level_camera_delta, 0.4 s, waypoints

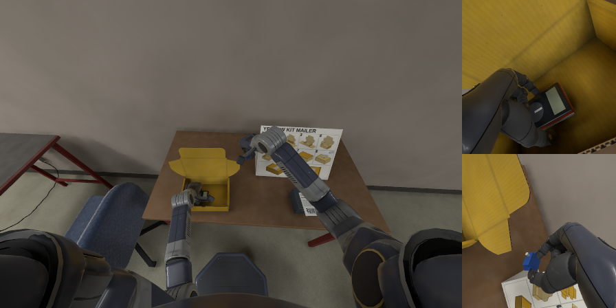R 77 542 426, 17 98 12, -58 0 81, 10, tips 14 29 124, 15 62 125, 7 46 62, -10 44 55, -22 42 51. L -169 785 337, 0 100 0, -1 0 -100, 44, tips 15 -6 125, 14 -88 125, 6 -43 69, -10 -41 60, -22 -40 54. Base. Head 0 52. Camera 809, 0 78 62, 100 0 0

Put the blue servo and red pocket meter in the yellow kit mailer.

R500500500500500500490t502517495i503483495m500500500r500500500l500500500 L500478500501501500502t500501500i500498500m500500505r500500504l500500503 B500500500
